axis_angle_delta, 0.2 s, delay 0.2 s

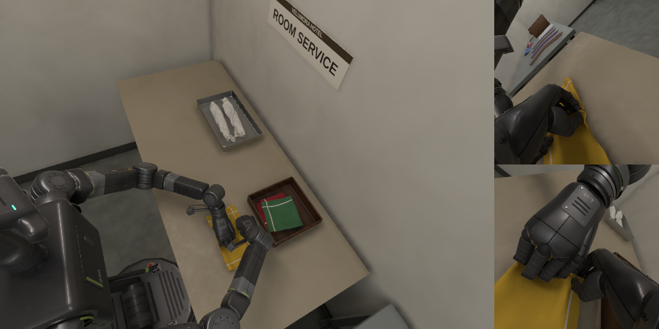R 546 -9 813, 0 2 -100, 7 100 2, 2, tips 16 44 119, 21 60 123, 4 63 123, -12 63 122, -28 65 110. L 451 0 813, 0 -3 -100, 7 100 -3, 1, tips 17 -46 119, 21 -60 123, 4 -63 123, -13 -63 122, -27 -65 109. Base. Camera 325 -314 1875, 31 47 -82, 89 -45 8

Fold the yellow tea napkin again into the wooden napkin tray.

right position: 0.0 -0.1 -0.5; rotation: -0.76 0.64 -0.06 0.2; gripper: 1.1; thumb: -0.1 -0.8 0.3; index: 0.0 0.1 0.1; middle: 0.0 0.0 0.0; ring: 0.0 -0.3 0.0; little: 0.0 -0.3 0.0
left position: -0.1 0.1 -0.4; rotation: 0.91 0.40 -0.14 0.3; gripper: 0.8; thumb: -0.1 0.8 0.4; index: 0.0 -0.1 0.2; middle: 0.0 0.2 0.0; ring: 0.0 0.4 0.0; little: 0.0 0.3 0.0
base: 0.0 0.0 0.0
